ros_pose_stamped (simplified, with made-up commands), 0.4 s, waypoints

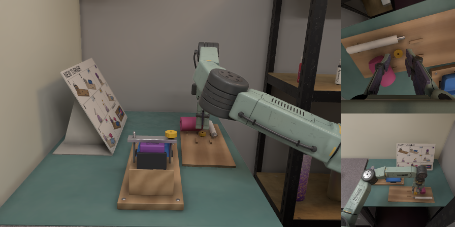R 577 -448 61, 0 0 -100, 18 98 0, 38. Base. Camera 636 628 392, 5 -96 -27, -100 -6 3
pose: {position: {x: 0.5774, y: -0.4481, z: 0.0614}, orientation: {x: 0.089, y: 0.996, z: -0.002, w: 0.001}}
gripper: {position: 0.0375}
base: {forward: 0.0000, left: 0.0000, turn_left: 0.000}

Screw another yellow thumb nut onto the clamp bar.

pose: {position: {x: 0.5784, y: -0.4481, z: 0.0339}, orientation: {x: 0.089, y: 0.996, z: -0.001, w: 0.001}}
